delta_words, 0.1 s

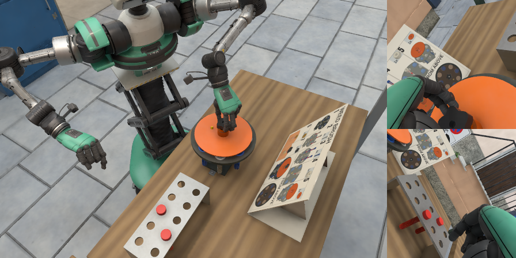R -341 714 483, 20 87 -44, 92 -32 -21, 27, tips 15 18 124, 15 76 125, 7 44 74, -10 40 66, -21 39 60. L 66 744 667, 0 100 1, -43 -1 90, 42, tips 15 -18 124, 24 -74 125, 6 -75 125, -9 -40 59, -21 -40 54. Base. Camera 966, -4 76 65, 100 5 0

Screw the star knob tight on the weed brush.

R right 0 open 1t500500500i500501500m500500499r500500500l500500500 L up 2 cw 27 close 15t500481496i499509498m500510497r500499498l500499498 B500500500
